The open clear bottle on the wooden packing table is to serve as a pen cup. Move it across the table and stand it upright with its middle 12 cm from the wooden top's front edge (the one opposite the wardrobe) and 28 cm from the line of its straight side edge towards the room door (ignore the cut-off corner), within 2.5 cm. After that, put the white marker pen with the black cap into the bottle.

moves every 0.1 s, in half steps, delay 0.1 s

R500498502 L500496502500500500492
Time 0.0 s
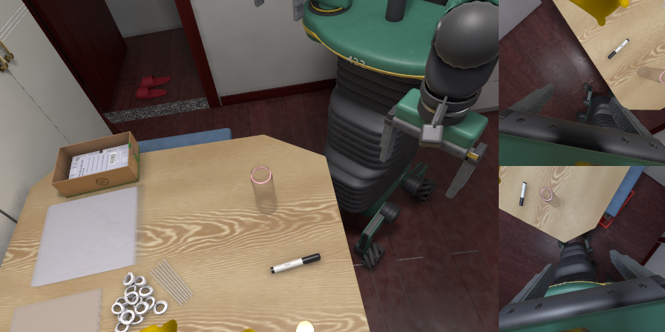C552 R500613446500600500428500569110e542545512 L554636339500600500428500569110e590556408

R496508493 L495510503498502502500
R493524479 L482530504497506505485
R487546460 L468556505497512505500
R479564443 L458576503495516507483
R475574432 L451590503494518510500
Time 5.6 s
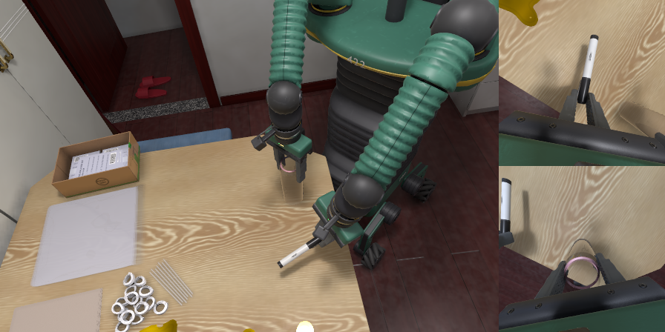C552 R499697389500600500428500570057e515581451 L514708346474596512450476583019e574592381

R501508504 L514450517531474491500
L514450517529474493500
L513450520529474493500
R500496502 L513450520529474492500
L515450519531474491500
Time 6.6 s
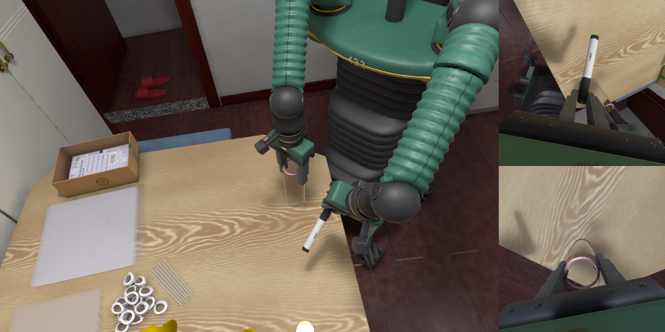C552 R500700389500600500428500570057e515583450 L520683355472583549416454529019e580590379

L506456519525478492500
L503464516521482493500
L501478512512490497500
hold
L501496504
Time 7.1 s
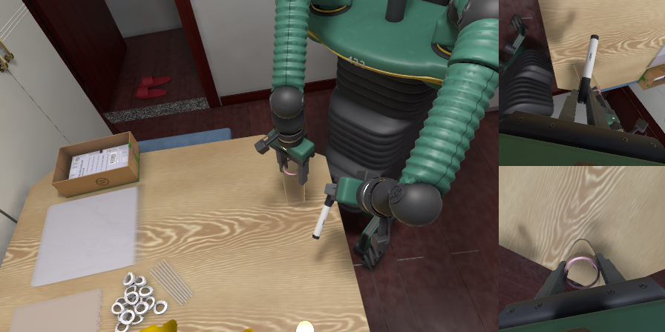C552 R500700389500600500428500570057e514583450 L522673359466573559411455504019e583589379

L501498504500500500500
hold
R500498502500500500517
L500496502
hold
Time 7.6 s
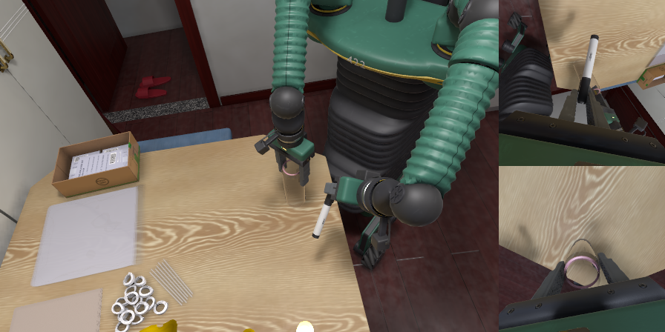C552 R500701389500600500428500570071e515583450 L522674359466573559411455504019e583589378

hold
R501486504500500500515 L501490506504496499500
R501464504 L501478512512490497500
R501436504 L502466518518484496500
R501414504 L499458525523480495500
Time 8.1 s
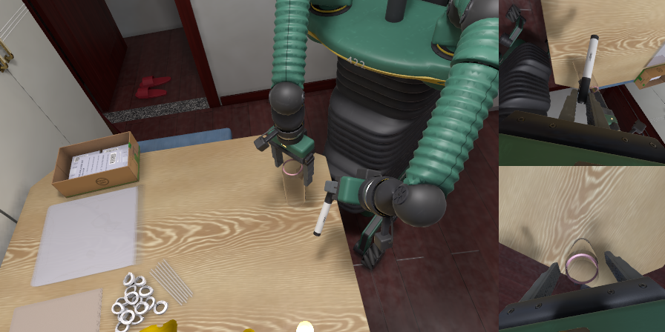C552 R500696389500600500428500570089e515581451 L522671360464570561410457497019e584589378

R485408499 L498454529527476494500
R457418491 L494454530529476492500
R429440483 L490456529529476492500
R409464477 L485460532529476493500
R400482475 L483462535527474494500
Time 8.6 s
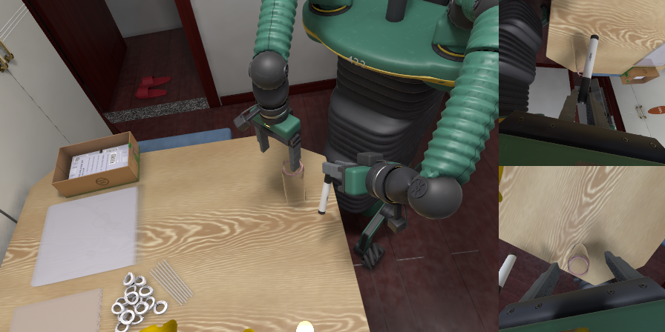C552 R490676386500600499428500569089e514575456 L520660367454557568411467468019e587584380

R400490475 L482464537527474492500
R413492478 L478466538527476494500
R431494485 L475472536529476493500
R455496490 L471476537529476493500
L469480538527476494500
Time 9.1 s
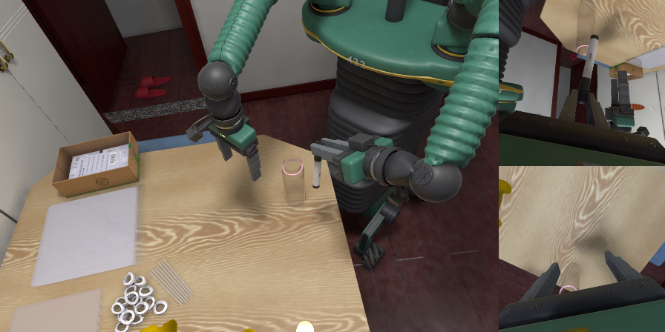C552 R468674380500600500428500570089e503591450 L514653375441543569420485441019e590578382

L463484543523478495500
L456488551520482496500
R501496504 L453492554511488495500
L454498549505494497500
L467500534
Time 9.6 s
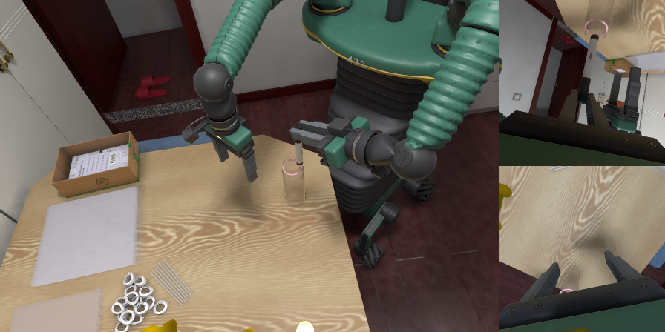C552 R467674380500600500428500570089e502594449 L503650387432534565430500428019e589575386

L485498518
hold
hold
hold
hold
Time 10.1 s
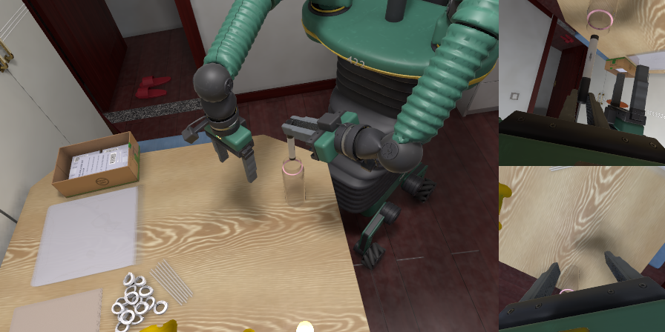C552 R467674380500600500428500570089e502594449 L500650390432534565431500428019e587574387

hold
hold
R501498506
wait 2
R501496504
hold
L500502502
L498522502
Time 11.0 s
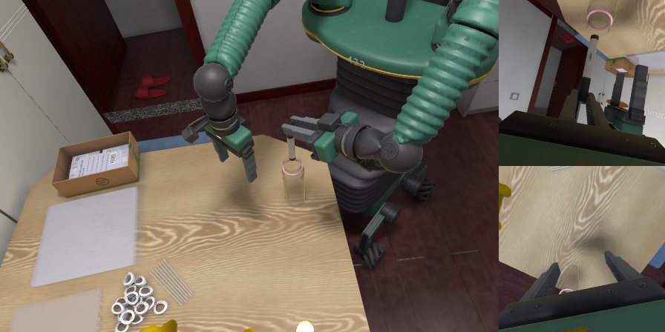C552 R467674380500600500428500570089e502594450 L500650390432534565431500428019e587574387

L498548502
L498570502
L500582502498500500500
L501580504e478554474
L501572504
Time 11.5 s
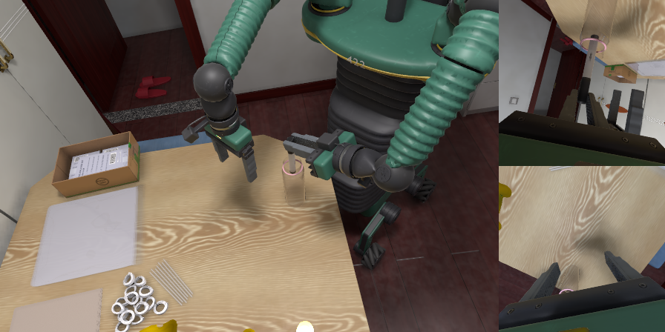C552 R467674380500600500428500570089e502594450 L500667390432534566430500428019e585583381

L501558504
L500548502
L500534502
L501524504
L501510504
